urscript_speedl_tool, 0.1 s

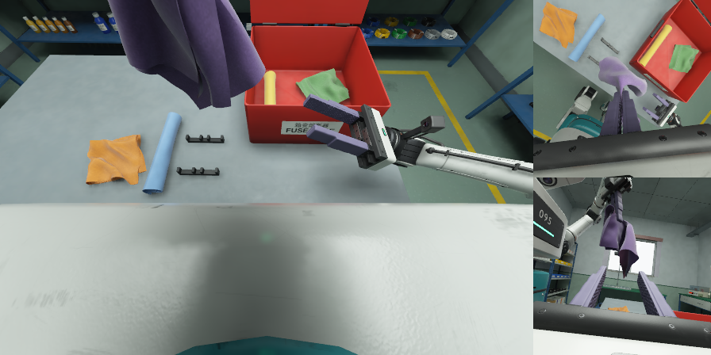R 85 239 237, -91 -41 1, 1 0 100, 62. L -100 20 205, 7 97 22, 69 -20 69, 4. Base. Head 0 64. Camera 1280, 0 90 44, 100 0 0

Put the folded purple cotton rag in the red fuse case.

speedl(in_tool([0.026, 0.007, 0.043, -0.01, 0.16, -0.01]), a=5) # right
rq_move(132) # right
speedl(in_tool([-0.008, -0.008, -0.035, -0.04, 0.05, -0.29]), a=5) # left
rq_move(243) # left
set_base([0.000, 0.000, 0.00])
set_head([0.00, 0.00])
